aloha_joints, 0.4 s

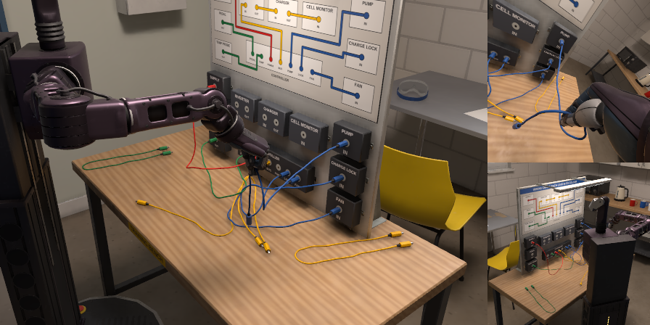R joints 122 73 -123 103 84 -51 34, 514 -328 1081, 0 10 -99, 100 2 0, 0, tips 12 38 105, 14 46 106, 5 37 57, -8 35 50, -18 34 45. Torso joints 713. Base. Camera 377 -1244 1568, 11 89 -45, 99 -13 0
[2.134, 1.280, -2.143, 1.803, 1.463, -0.898, 0.587, 0.00, 0.012, 0.038, 0.105, 0.014, 0.046, 0.106, 0.005, 0.037, 0.057, -0.008, 0.035, 0.050, -0.018, 0.034, 0.045, 0.713, 0.000, 0.000, 0.000]

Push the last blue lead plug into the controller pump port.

[1.971, 1.279, -2.168, 1.665, 1.465, -0.724, 0.481, 0.00, 0.014, 0.048, 0.103, 0.015, 0.036, 0.103, 0.005, 0.037, 0.056, -0.009, 0.035, 0.050, -0.017, 0.034, 0.046, 0.713, 0.000, 0.000, 0.000]
